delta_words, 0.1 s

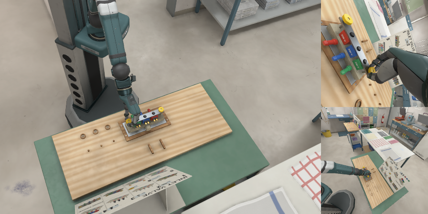R -45 1163 664, -21 95 -23, 66 -4 -75, 16, tips 16 31 124, 23 63 126, 4 62 125. Base. Camera 1264, 7 84 54, 100 -8 0

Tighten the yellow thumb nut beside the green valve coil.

R left 1 down 1 near 2 tipaway 5 cw 10 tipright 7 close 16t504539480i497477491m501480490 B500500500
